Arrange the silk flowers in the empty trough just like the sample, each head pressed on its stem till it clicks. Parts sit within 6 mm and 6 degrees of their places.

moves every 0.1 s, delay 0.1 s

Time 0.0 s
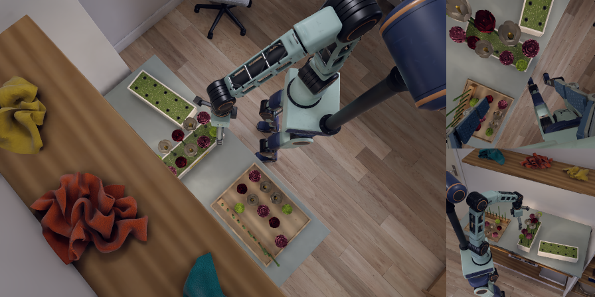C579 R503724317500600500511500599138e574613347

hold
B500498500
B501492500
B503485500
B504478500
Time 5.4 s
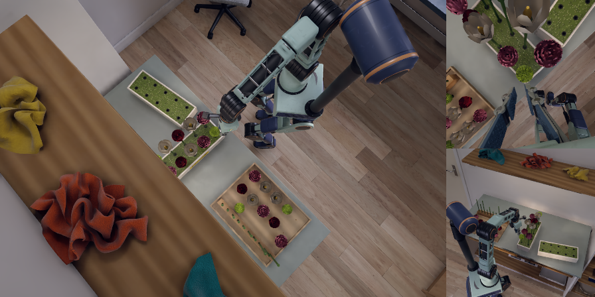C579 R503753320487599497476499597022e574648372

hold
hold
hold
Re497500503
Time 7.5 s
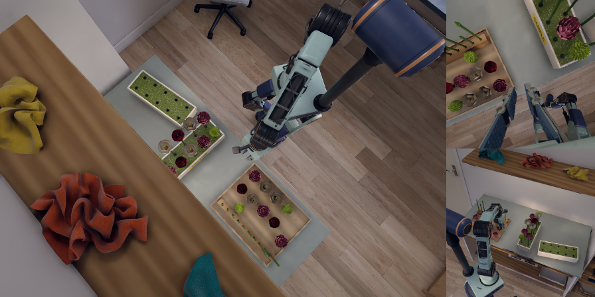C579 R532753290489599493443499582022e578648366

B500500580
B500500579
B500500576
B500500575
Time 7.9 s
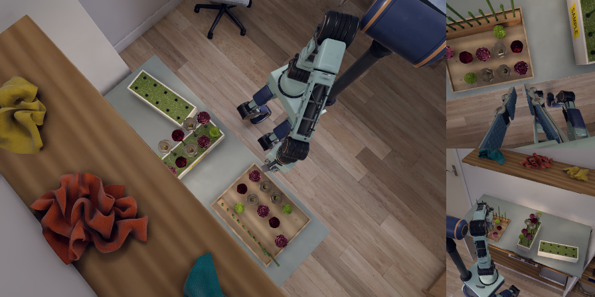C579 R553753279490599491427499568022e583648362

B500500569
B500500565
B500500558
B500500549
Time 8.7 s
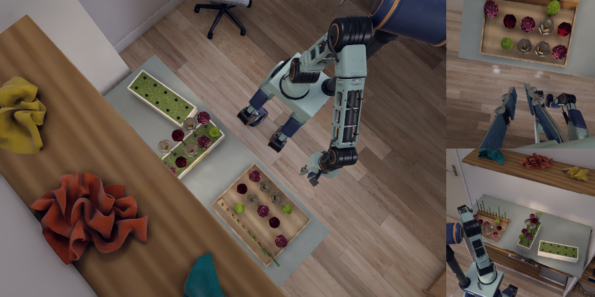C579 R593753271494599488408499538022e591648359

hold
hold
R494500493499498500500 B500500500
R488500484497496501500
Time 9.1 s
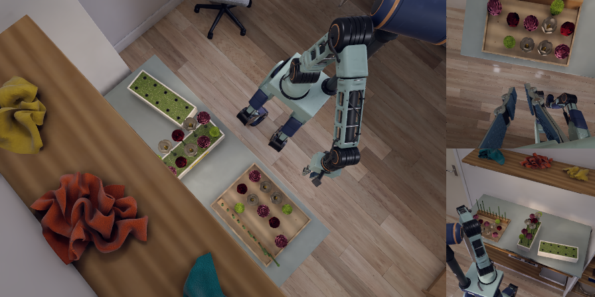C579 R594753271494599488407499537022e592648359

R479500473495493502500
R472500465493491502500
R468500462492490502500
R467499460491490502500
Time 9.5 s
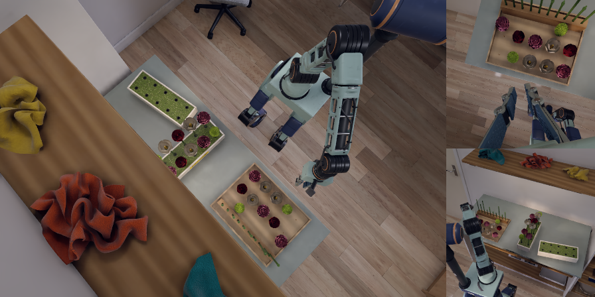C579 R584753258494598479403499526022e590649354

R468498460491490502500
R466498459491489501500
R466499459490488501500
R467498459489488501500
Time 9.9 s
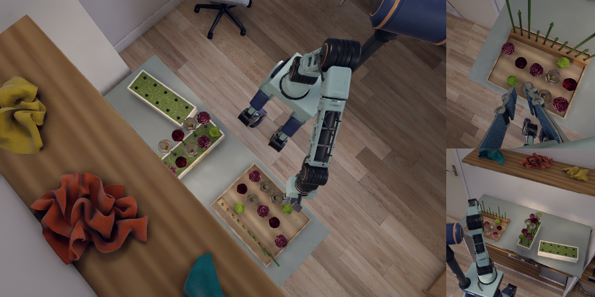C579 R569753240496594467400500510022e585652345

R468498460489488500500
R467499459489488499500
R469502459491489499500
R470503458491490499500
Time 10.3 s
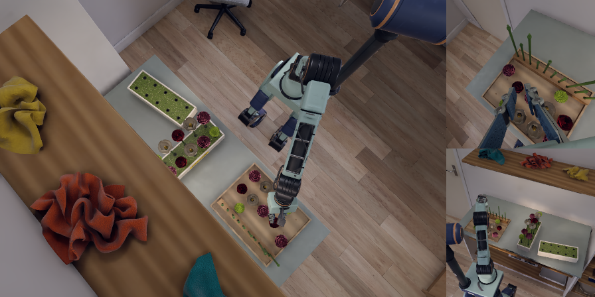C579 R555752223504588453400500492022e574658336

R473506461492492499500
R477506466494493499500
R484505474495495499500
R491505483496496499500
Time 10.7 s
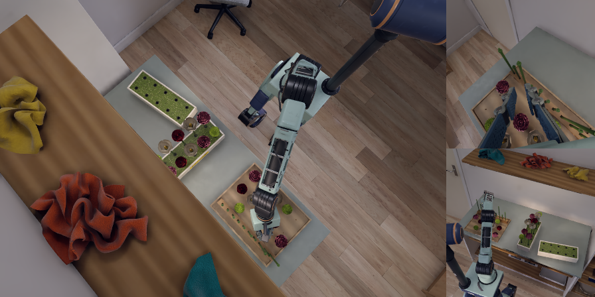C579 R544754209511584447402500481022e561669326

R496503492
R500501497
hold
hold
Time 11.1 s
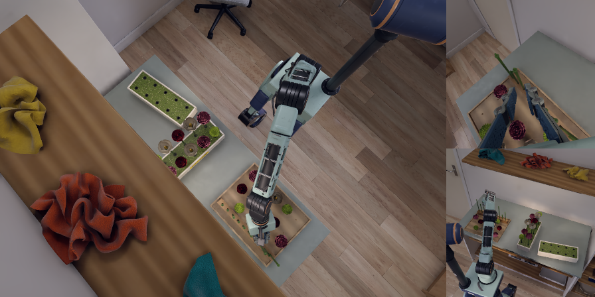C579 R542756204513582445403500477022e557674323

hold
hold
R502505494
R503512488
R504519484
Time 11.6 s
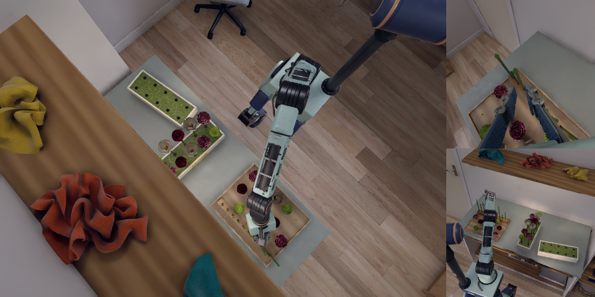C579 R542756203513582444403500477022e557674322

R504522484
R504522485
R504520487
R502515490
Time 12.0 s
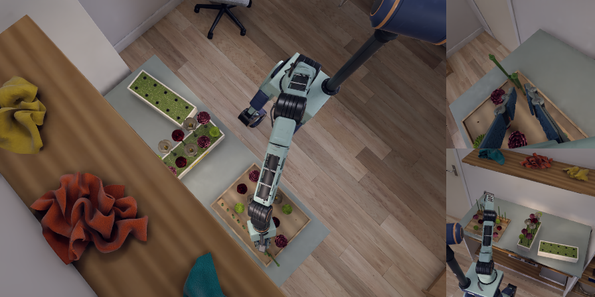C579 R544765196513582445403500477022e557681315

R502510493
hold
R500501499
hold
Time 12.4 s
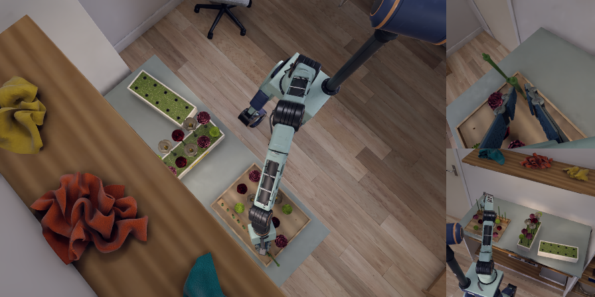C579 R545770193513582444403500477022e557685312

R500500500500500500478
hold
hold
hold
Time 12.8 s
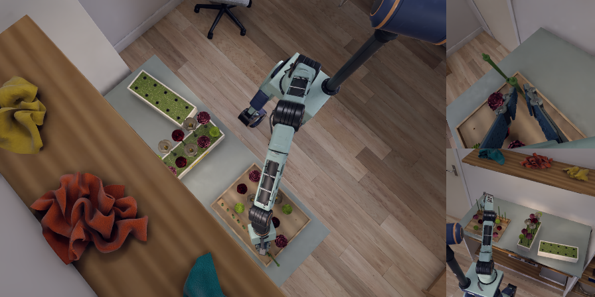C579 R545770193513582444403500477014e557685312

hold
hold
hold
hold
R500491500
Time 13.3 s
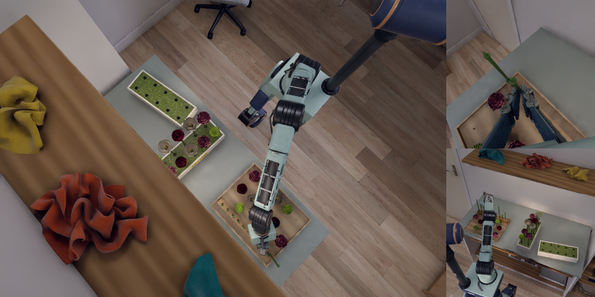C579 R545770193513582444403500477007e557685312

R500480500
R500469500
R501464502
R503460512500501500500
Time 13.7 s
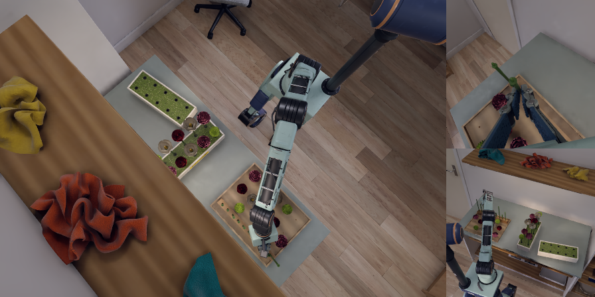C579 R545761193513582444403500477007e558683314

R504459524500502500500
R502462536500504500500
R497468542500505500500
R490472544500506500500
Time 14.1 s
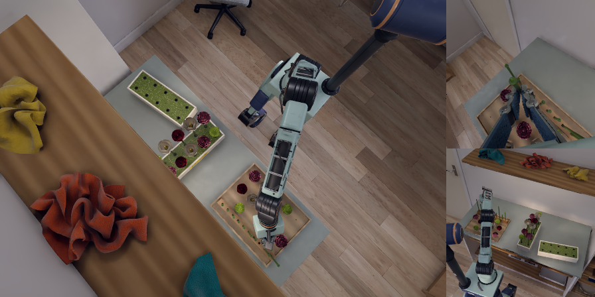C579 R546745202511582443402500481007e562670324

R484474544501506500500
R479477543501506499500
R475479541501506499500
R471478540501506500500
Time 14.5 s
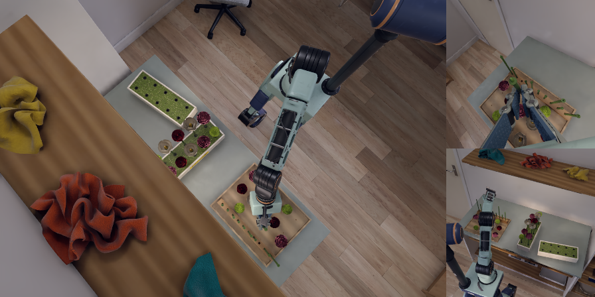C579 R538733224505581442400500491007e567657342

R470479539501506500500
R468480538500507500500
R466480536500506500500
R466480535501506500500
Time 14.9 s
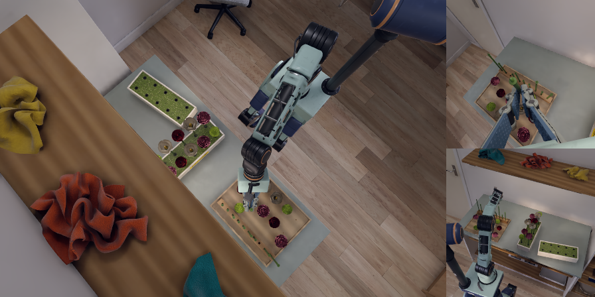C579 R525723241499581441400500501007e570651355

R464480535500506500500
R464479535500506500500
R463480534500506500500
R464481534500507500500
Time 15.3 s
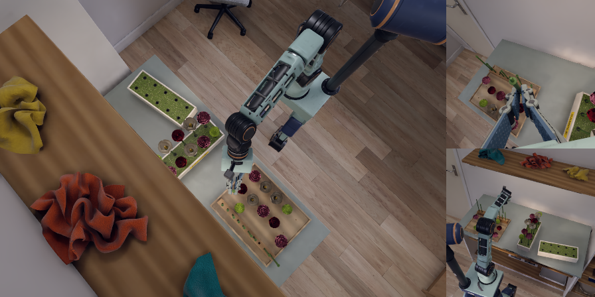C579 R510714257494581442401500510007e572649362

R464481534500507500500
R465480535500507501500
R464481536500507500500
R465481537500507500500
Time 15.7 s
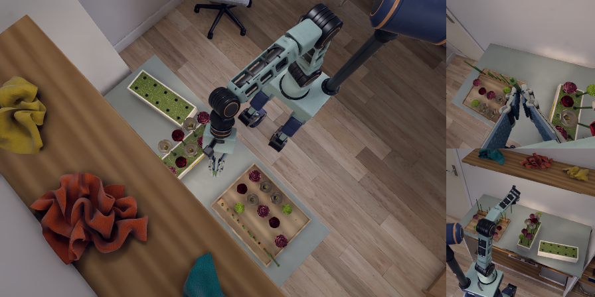C579 R494706272488581442402500521007e572649366

R466482537501507500500
R467483538500508500500
R468485539500508501500
R468487542500508501500
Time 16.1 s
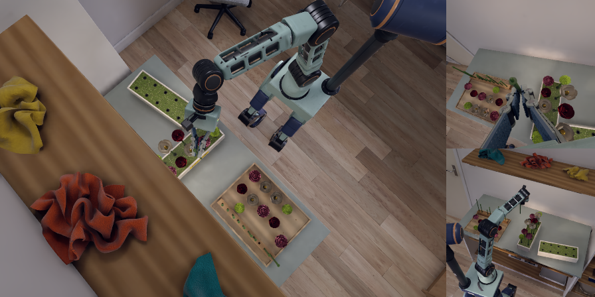C579 R482699287483581444405501530007e570649368

R470489542500508500500
R471493545500509500500
R472497546500509500500
R474503546500509500500
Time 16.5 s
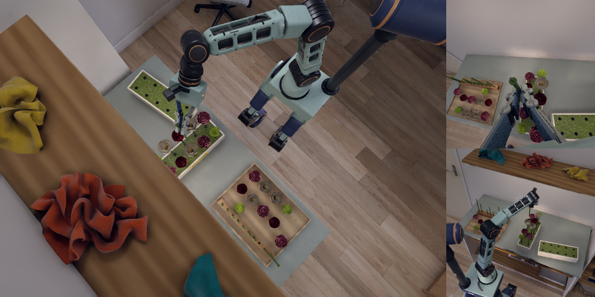C579 R467694308475581447410500543007e568649371

R474509545500509500500
R475516544500508501500
R476521544500508501500
R477527540500507500500
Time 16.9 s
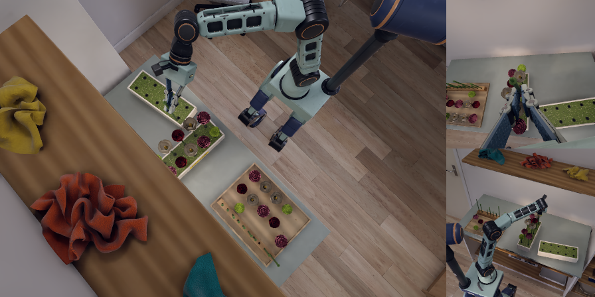C579 R456699328468580450416500554007e566649374

R478531537500507500500
R478535533500507500500
R480538531501506501500
R480541527501506501500
